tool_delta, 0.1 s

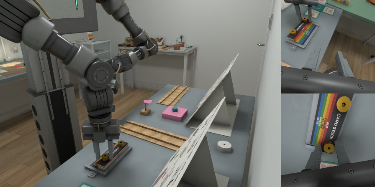R -131 435 566, 0 100 0, 100 0 -1, 32. L -188 355 792, -25 57 -78, -95 0 30, 38. Base. Camera 487, -1 37 93, 100 3 0

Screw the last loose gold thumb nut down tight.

R500500500500500500485 L500500500500500500500 B500500500
